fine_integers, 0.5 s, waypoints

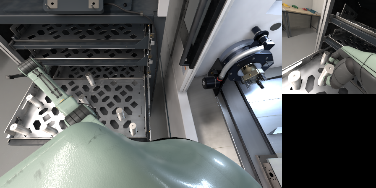R 4 823 176, -24 11 -96, 42 91 -1, 30, tips 19 33 148, 31 81 150, 8 82 150, -13 52 67. Base. Head 45 57. Camera 80 51 811, 38 38 -84, 71 -71 0
395,82261,17649,-6129,-28097,-754,2967,1877,3256,14817,3079,8101,14971,823,8166,15039,-1332,5202,6697,0,0,0,7841,9964

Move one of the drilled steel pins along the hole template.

-6927,75440,18707,-4861,-29077,201,1484,2206,5686,14071,2901,6959,14659,781,6767,14518,-1328,5131,6730,6,-2,0,7841,9964
